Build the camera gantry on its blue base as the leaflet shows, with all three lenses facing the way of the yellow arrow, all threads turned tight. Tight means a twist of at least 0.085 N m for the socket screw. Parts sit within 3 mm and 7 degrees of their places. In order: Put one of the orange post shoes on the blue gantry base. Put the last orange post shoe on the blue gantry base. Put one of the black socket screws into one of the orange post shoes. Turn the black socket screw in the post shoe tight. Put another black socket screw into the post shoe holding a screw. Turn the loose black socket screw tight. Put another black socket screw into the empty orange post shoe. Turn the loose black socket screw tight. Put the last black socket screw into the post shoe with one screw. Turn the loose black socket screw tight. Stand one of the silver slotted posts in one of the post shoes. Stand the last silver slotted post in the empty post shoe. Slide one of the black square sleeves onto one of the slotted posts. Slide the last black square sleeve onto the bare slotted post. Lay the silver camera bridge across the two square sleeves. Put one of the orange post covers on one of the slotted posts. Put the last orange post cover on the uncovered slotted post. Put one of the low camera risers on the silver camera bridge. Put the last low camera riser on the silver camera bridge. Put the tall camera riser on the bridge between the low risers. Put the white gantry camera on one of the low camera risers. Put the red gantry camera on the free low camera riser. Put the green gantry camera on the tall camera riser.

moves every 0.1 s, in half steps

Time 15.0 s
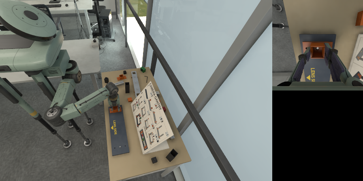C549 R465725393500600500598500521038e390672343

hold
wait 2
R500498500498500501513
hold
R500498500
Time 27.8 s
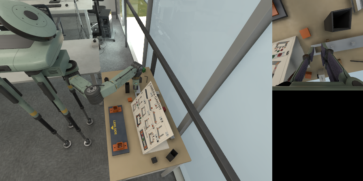C549 R509712437499600500507500600021e443653371

R611508571500508497500e587514593
R612510563500506497500e578512597
R617512555500506497500e571516604
R620516550500506497500e566524615
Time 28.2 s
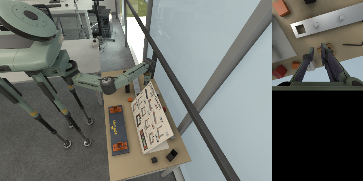C549 R533714451499600500512500599021e460657393

R612524539500506497500e556530615
R586534525
R558530513499502496500
R527516503
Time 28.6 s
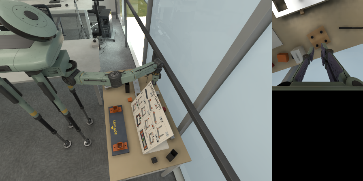C549 R549720457499600501515500599021e469663415

hold
hold
hold
R502502499
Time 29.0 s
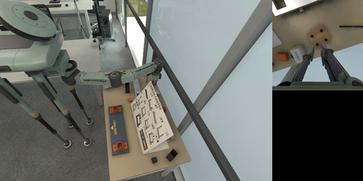C549 R550720457500600500515500599021e469663415

R502504499
R500514497
R499528498
R499530498
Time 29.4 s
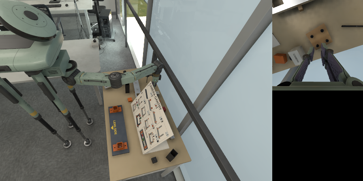C549 R550724457500600500514500599021e470665415

R500522500
R502512499
R502506499500500500479
R500504500
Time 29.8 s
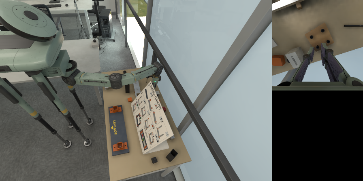C549 R550727457500600500514500599019e470667414

hold
hold
hold
hold
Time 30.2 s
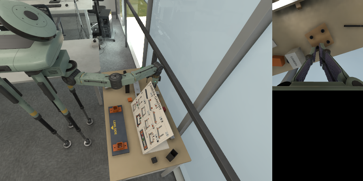C549 R550727457500600500514500599009e470667414

hold
hold
R500496500
R500478500
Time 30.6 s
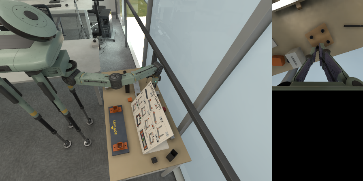C549 R550726457500600500514500599009e470667414

R497454500
R484422499e493452493
R469402497
R442402494
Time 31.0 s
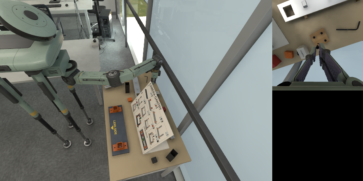C549 R545708456501600500514499599009e468658412

R415420491
R397442482500500503500e452454414
R386460473e443460408
R385478461e437474407
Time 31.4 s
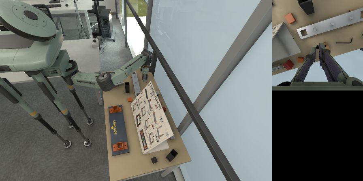C549 R522696451502600500514500599009e457648393

R388488451e431482409
R390494438e423488410
R397496430e419494415
R403498421501498504500e414500419
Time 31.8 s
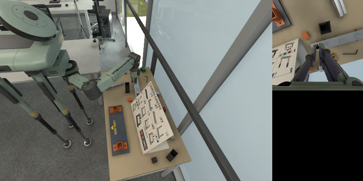C549 R499695437501600500514500599009e441645373

R409500412e406506422
R422504406e405514430
R431510397e399520436
R441522395e402530444
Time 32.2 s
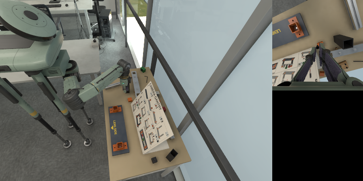C549 R483696415501600500514500599009e420647357

R449536392e405538452
R463562406e422546462
R475584422e441552471
R488584455e465546481
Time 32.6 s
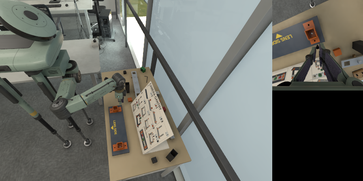C549 R476711397500600501514500599009e402657347

R494576477e485538489
R498546494
R499514498
R500500500
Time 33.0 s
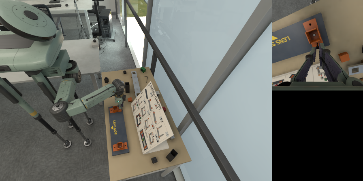C549 R476719395500600500514500599009e400662346

hold
hold
R500502500500498500500
R502506499
R502508499
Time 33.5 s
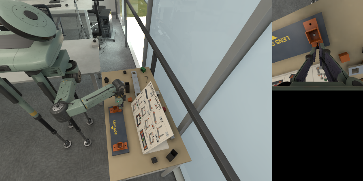C549 R476720395500600500513500599009e400663346

R500510500
R500510500
R500510500
R500508500
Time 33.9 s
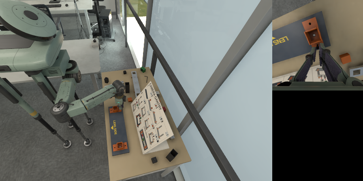C549 R476722395500600500513500599009e401664346

R500508500
R500510500
R500510500
R500508500
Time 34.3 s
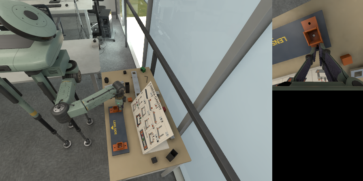C549 R476724395500600500513500599009e401665346

R500508500
R500510500
R500510500
R500506500
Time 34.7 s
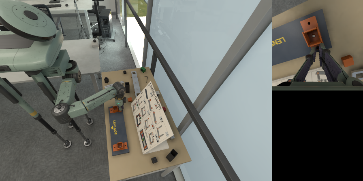C549 R476725395500600500513500599009e401666345

R500498500
hold
hold
hold
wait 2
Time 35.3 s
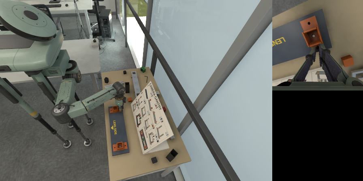C549 R476725395500600500513500599009e401666345

R500494497500548500500
R498494494500590500500e493484500
R498494494499576498500
R499496498500536500510
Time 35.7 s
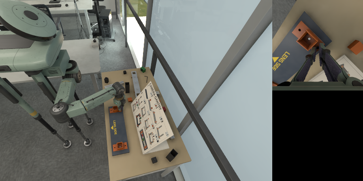C549 R476725394500600500558500582009e399664345

R501496502500472500504
R502498506500414500500e504508499
R500504507500388500500
R500506507500396500487
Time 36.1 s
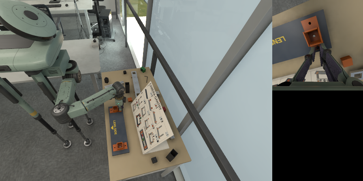C549 R476725395500600500500500600012e400666345

R500504503500480500500e502504499
R499502496500568500500
R498502494500608500500e494480502
R497502495500604500500
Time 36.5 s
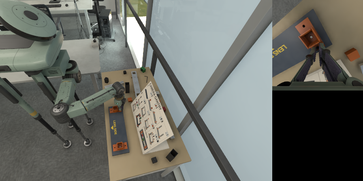C549 R476725394500600500545500589008e400666345

R498502497500570500500
R497502500500518500510
R500502503500458500504
R502502506500408500500e507512500
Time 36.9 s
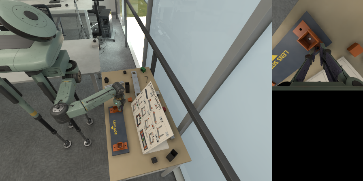C549 R476726395500600500542500591012e399666345

R505502507500386500500
R502500506498396501488
R498500501500480500500e503500500
R499500496500568500500
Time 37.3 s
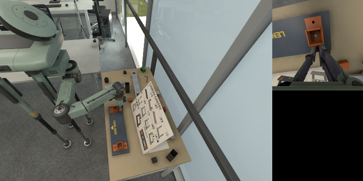C549 R476726395500600500505500600009e401668345

R498500494500608500500e497482502
R498500494500606500500
R498498497500568500500
R499498498500518500510
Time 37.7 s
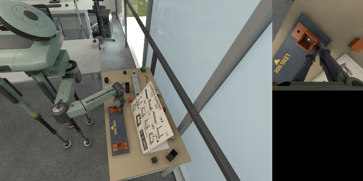C549 R476726394500600500561500579009e399665345

R501498502500458500503e503500500
R502498506500408500500
R502498506500384500500e507514500
R500498507500398500495
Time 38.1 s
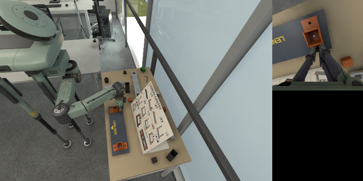C549 R476726395500600500499500600009e400667345

R498498501500482500495
R499498496500570500495e497488500
R498498494500606500500
R498498494500604500500e497482502
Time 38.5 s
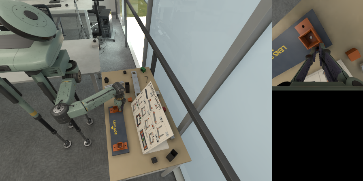C549 R476726394500600500545500589009e400666345

R498498497500566500500
R499498498500518500510
R501498502500458500503
R502500506500408500500e507510500
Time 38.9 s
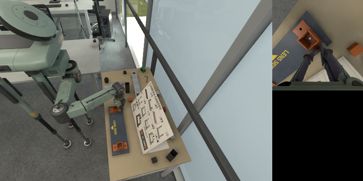C549 R476725394500600500541500591018e400666345

R503502508500386500500
R502500506500400500484
R500500500500482500500e503500500
R499500496500568500500
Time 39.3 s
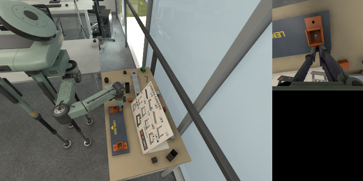C549 R476726395500600500496500600010e400668345

R498500494500608500500e494478502
R497500495500606500500
R498500497500568500500
R499500498500518500510
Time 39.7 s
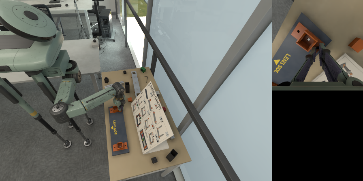C549 R476726394500600500561500579009e399665345

R501500502500456500503
R502500506500408500500e507512500
R503500508498386501500
R502500506498400501488
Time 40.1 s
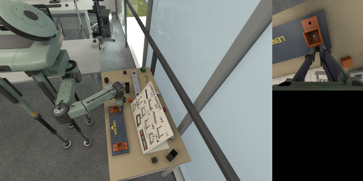C549 R476726395500600500499500600011e400667345

R500500500500482500500e500500500
R499500496500570500500
R498500494500608500500e493482500
R497500495500604500500
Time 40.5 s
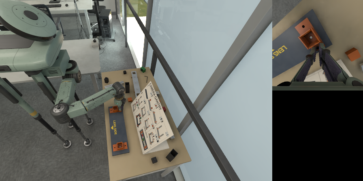C549 R476725394500600500545500589008e400666345

R498500497500566500500
R499500498500518500510
R501500502500458500504e503502500
R502502506500408500500
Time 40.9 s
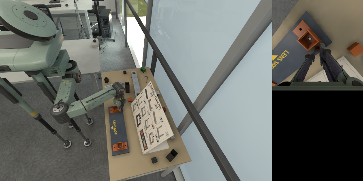C549 R476725394500600500541500591012e400665345

R503502508500384500500e507514500
R502500506500398500488
R500498500500482500500
R499500496500570500500e497490500
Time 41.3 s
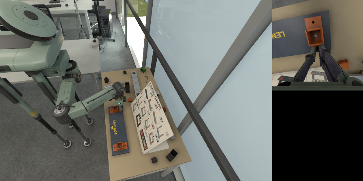C549 R476726395500600500505500600009e401668345

R498500494500608500500
R498500494500606500500e497482502
R498500497500568500500
R499500498500518500510
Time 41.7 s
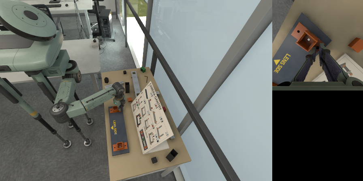C549 R476726394500600500561500579009e399665345

R501500502500458500504
R502500506500408500500e507512500
R503500508500384500500
R502500506500396500487
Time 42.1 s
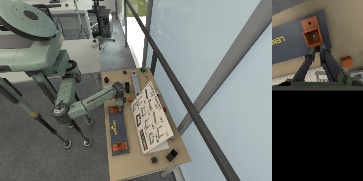C549 R476726395500600500509500600013e400667345

R500500500500480500500e500500500
R499500496500568500500
R498500494500608500500e496482501
R498500494500606500500
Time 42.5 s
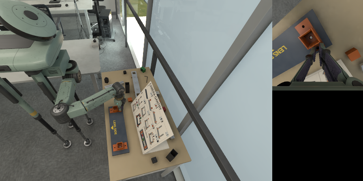C549 R476726394500600500545500589009e400666345

R498500497500566500500
R499500498500520500510
R501500502500458500504e503502500
R502500506500408500500
